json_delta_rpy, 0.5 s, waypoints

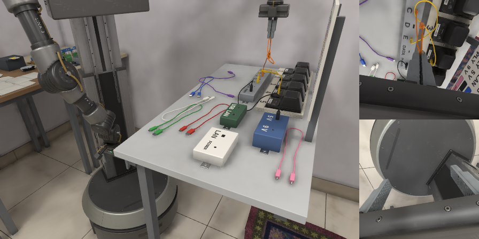R 130 -71 506, -20 6 -98, -76 -64 11, 110. L 359 627 1041, 0 0 -100, 87 49 0, 2. Base. Camera 1084 -253 1239, -76 43 -48, 51 86 -4

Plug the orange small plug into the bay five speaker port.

{"left": {"position": {"x": 0.1, "y": 0.0, "z": 0.0}, "grip": 0.00}}
